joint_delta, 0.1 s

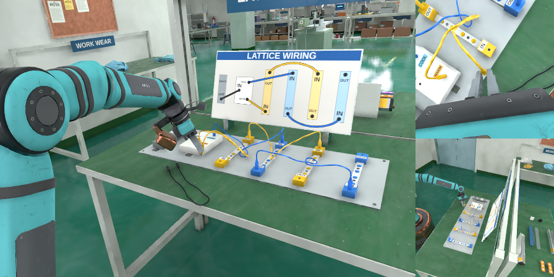R joints -6 14 93 -24 63 -107, 833 1 75, 22 -35 -91, -84 -54 0, 11. Camera -28 -393 503, 85 36 -39, 35 -93 -9

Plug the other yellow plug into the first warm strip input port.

R508486543381426536490
